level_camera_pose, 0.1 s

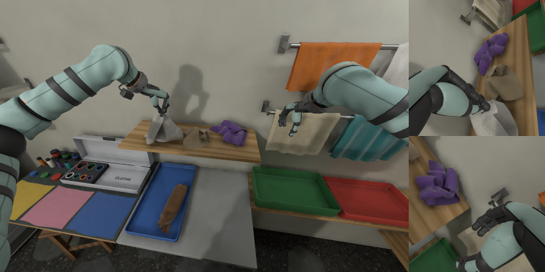R 276 272 414, 0 100 0, -8 0 100, 44, tips 13 11 105, 17 68 105, 4 67 105. L -152 246 470, -6 99 10, -83 1 -55, 0, tips 10 -41 104, 18 -35 103, 3 -43 108. Base. Head 9 36. Camera 769, 0 59 81, 100 0 0
R569568354500600500492500600044t500500500i500500500m500500500 L462562368494599510417501445000t500500500i500500500m500500500 B500500500 E500500

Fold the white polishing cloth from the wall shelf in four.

R569568354500600501492499600045 L467560360495600507421501439000t506473486i497514492m501514492
